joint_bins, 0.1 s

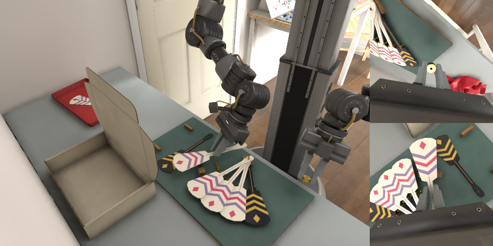R joints 29 5 -73 76 6 -88 -84, 490 -48 81, 42 -27 -87, -54 -84 0, 11. L joints -1 23 -28 106 -20 -67 68, 443 213 101, 46 -6 -88, -18 97 -16, 20. Torso joints 930. Base. Camera 1000 286 705, -57 -51 -64, -63 77 -5

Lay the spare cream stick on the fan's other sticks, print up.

129 123 128 120 129 129 130 0 128 128 128 128 128 128 128 1 128 128 128 128
